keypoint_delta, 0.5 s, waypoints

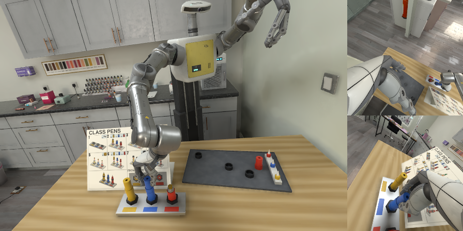R -157 479 499, 0 100 0, -87 0 50, 19, tips 16 32 134, 27 67 136, 6 68 135, -11 46 60. L 251 6 603, -67 73 12, -52 -59 62, 104, tips 9 10 133, 25 -112 135, 6 -113 135, -11 -113 131. Base. Camera 593, -5 40 91, 99 12 0

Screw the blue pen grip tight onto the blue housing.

R501501498502500498495500504t500499500i500501500m500501500r500500500 L500501499 B500500500
